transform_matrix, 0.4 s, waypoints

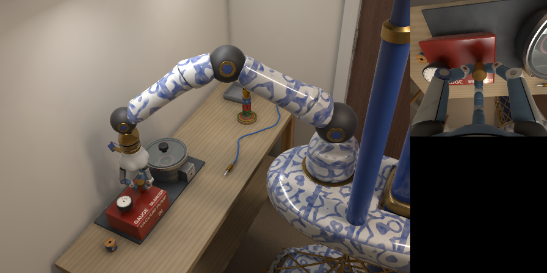R 566 278 117, -1 1 -100, -57 -82 -1, 21, tips 0 -17 146, 17 10 146, -16 9 146. Base. Camera -144 919 1066, 44 -63 -64, -86 -51 -9
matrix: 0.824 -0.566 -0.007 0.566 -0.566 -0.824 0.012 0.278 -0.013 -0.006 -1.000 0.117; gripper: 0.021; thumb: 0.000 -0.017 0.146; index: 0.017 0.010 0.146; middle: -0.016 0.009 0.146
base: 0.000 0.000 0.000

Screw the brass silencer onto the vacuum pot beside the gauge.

matrix: 0.883 -0.469 -0.003 0.567 -0.469 -0.883 0.016 0.278 -0.010 -0.013 -1.000 0.119; gripper: 0.024; thumb: 0.000 -0.019 0.146; index: 0.019 0.011 0.146; middle: -0.017 0.010 0.146
